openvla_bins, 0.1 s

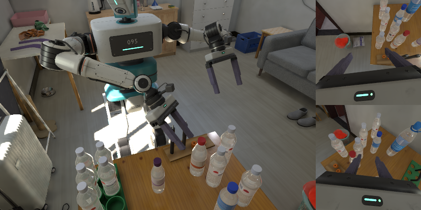R 101 130 706, 60 79 13, -55 53 -65, 56. L 321 -84 880, 30 95 11, -87 32 -37, 128. Base. Camera 1496, -2 -78 -62

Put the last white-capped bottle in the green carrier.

148 127 129 127 122 123 111 128 128 128 128 128 128 255 128 128 128
